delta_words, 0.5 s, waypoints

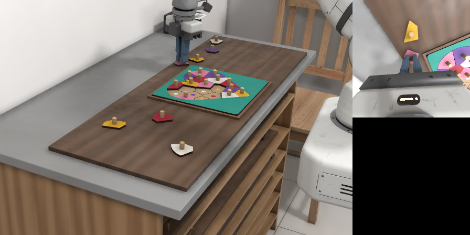R 42 585 1624, 0 100 0, 68 0 -73, 9. Camera 617, 2 44 90, 100 -4 0

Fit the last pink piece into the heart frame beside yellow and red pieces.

R right 1 up 36 near 21 ccw 13 close 2
